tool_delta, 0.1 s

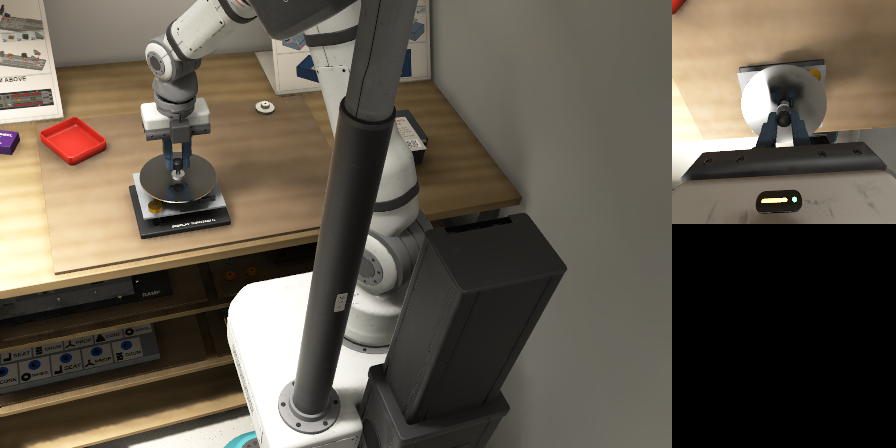R -181 850 983, 0 100 0, 94 0 35, 19. Base. Camera 981, 9 70 71, 99 -13 0

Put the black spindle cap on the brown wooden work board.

R504502500500500500481 B500500500
